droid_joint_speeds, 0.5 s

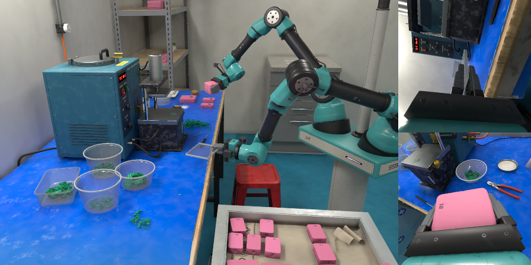R joints 60 20 104 94 43 41, 441 -683 207, 91 -6 -42, -6 -100 1, 81. L joints -26 73 103 -25 -70 79, 661 -207 62, 61 -79 0, 0 1 -100, 8. Camera 1346 1050 710, -40 -84 -37, -90 44 -2

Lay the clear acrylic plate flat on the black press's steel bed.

[0.00, 0.00, 0.00, 0.00, 0.00, 0.00, 0.19, -0.44, -0.07, -0.17, 0.70, 0.18, -0.09, 1.00]
